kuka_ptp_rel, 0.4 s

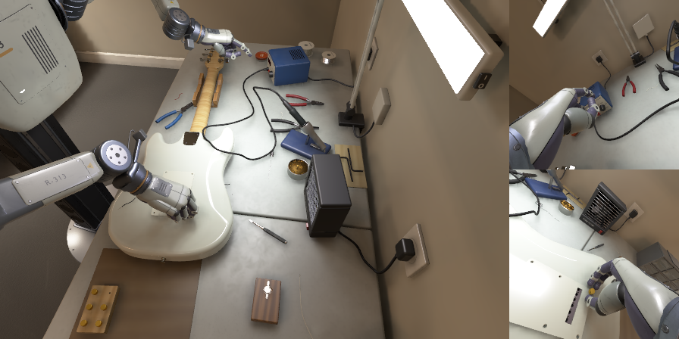R joints 97 40 -123 120 38 -58 93, 504 -120 82, 0 -1 -100, 98 17 0, 17, tips 15 31 124, 24 63 125, 6 63 125, -10 40 66, -22 39 58. L joints 46 98 -77 135 4 -63 106, 429 464 138, 32 20 -93, -79 -48 -37, 0, tips 33 -78 94, 29 -110 121, 5 -40 64, -10 -37 59, -22 -37 54. Torso joints 642. Base. Camera 791 -405 716, -19 58 -79, 95 31 0

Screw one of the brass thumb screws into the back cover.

R: PTP_REL {A1 8.78, A2 -0.49, A3 -11.42, A4 -4.94, A5 11.56, A6 26.55, A7 -29.04}
R: SET_little({little_x 0.7, little_y -0.1, little_z 1.6})
L: PTP_REL {A1 0.10, A2 0.14, A3 0.11, A4 0.16, A5 0.21, A6 -0.03, A7 -0.14}
SET_torso({t1 -1.2})
